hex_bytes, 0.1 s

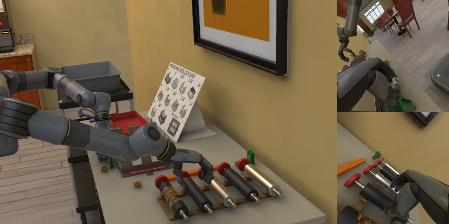R 36 598 1156, 20 98 5, 93 -21 30, 50, tips 17 14 123, 27 80 124, 6 80 125, -16 80 121. L -311 652 1527, 0 100 -1, -15 1 99, 30, tips 17 -24 124, 26 -70 125, 6 -70 125, -15 -71 121. Base. Camera 666, -2 31 95, 100 8 0

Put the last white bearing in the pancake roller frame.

8008008008008008007BC8008008008008008008008008008008008007FD7FD806800800800AFB800800800800800800800800800800800800800800800
